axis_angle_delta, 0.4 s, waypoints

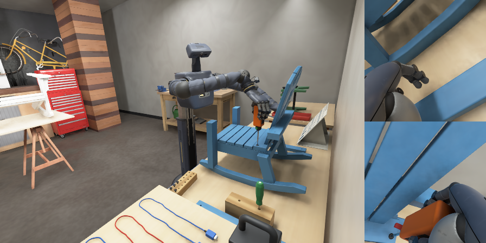R 646 -152 389, -2 -1 -100, 100 -10 -2, 37, tips 19 20 124, 20 71 125, 4 72 125, -13 67 122, -28 67 109. L 523 343 56, 0 0 -100, -17 98 0, 73, tips 15 -3 124, 24 -91 126, 6 -91 125, -10 -40 66, -22 -39 60. Base. Camera 1070 -1007 664, -74 60 -30, 65 76 -7

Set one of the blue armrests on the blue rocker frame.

right position: 0.0 0.0 0.2; gripper: 2.2; thumb: 0.0 3.0 -0.9; index: 0.0 -1.6 -0.4; middle: 0.0 -1.5 -0.5; ring: 0.1 -0.1 0.0; little: 0.0 0.0 0.0
left position: 0.8 0.2 -3.3; rotation: 0.57 -0.78 0.27 0.3; gripper: 7.3; index: 0.0 0.0 0.0; middle: 0.0 -0.1 0.0; ring: 0.0 0.0 0.0; little: 0.0 0.0 0.0
base: 0.0 0.0 0.0
